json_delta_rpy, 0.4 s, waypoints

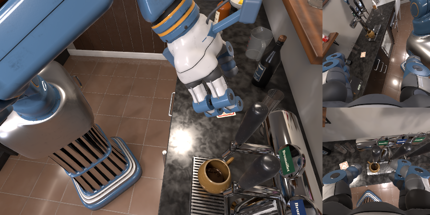R 370 -645 1487, 38 -52 -77, -81 -58 0, 55, tips 0 -39 116, 15 38 118, -15 38 117. L 389 64 1504, -10 -84 -54, -85 35 -38, 115, tips 0 72 116, 15 -71 117, -15 -71 117. Camera 177 -756 1715, 30 50 -81, 80 -59 -6

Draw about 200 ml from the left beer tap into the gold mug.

{"right": {"position": {"x": 30.8, "y": -44.0, "z": -63.3}, "grip": 0.38, "thumb": {"thumb_x": 0.0, "thumb_y": 6.6, "thumb_z": -0.6}, "index": {"index_x": 0.0, "index_y": -5.5, "index_z": -0.5}, "middle": {"middle_x": 0.0, "middle_y": -4.4, "middle_z": 0.0}}, "left": {"position": {"x": 0.2, "y": -0.6, "z": -0.1}}}
